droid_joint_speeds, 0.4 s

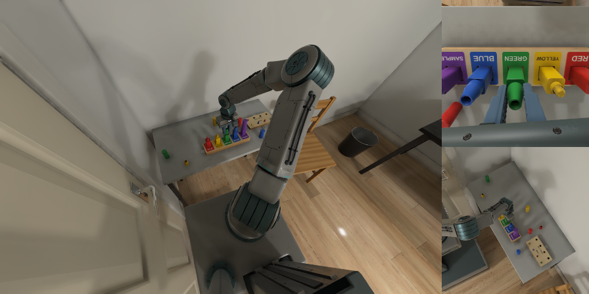R joints 49 47 50 113 -52 45 -157, 519 -88 111, 0 0 -100, -16 99 0, 21. Torso joints 594. Base. Head -19 55. Camera -9 127 774, 54 -18 -82, -32 -95 0

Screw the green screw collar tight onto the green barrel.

[-0.32, -0.23, -0.47, 0.01, 0.47, -0.26, 1.82, 0.85, 0.000, 0.000, 0.000, 0.000, 0.00, 0.00]
